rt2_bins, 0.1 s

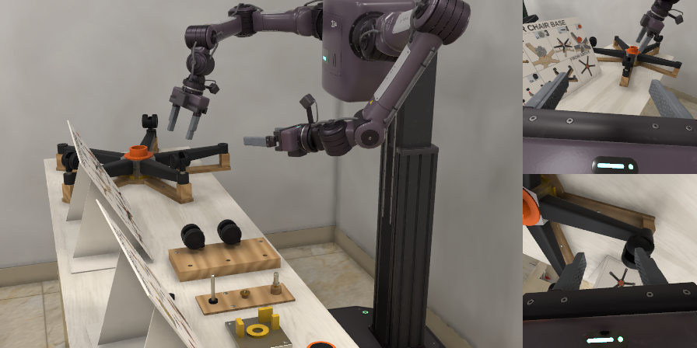R 535 -184 194, 32 3 -95, -62 76 -19, 66. L 379 241 280, 61 -78 -15, -79 -61 -2, 110. Base. Camera 765 1887 735, -21 -93 -31, -97 22 0

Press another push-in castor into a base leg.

0 128 128 128 128 128 128 103 128 128 128 128 128 128 0 124 150 125
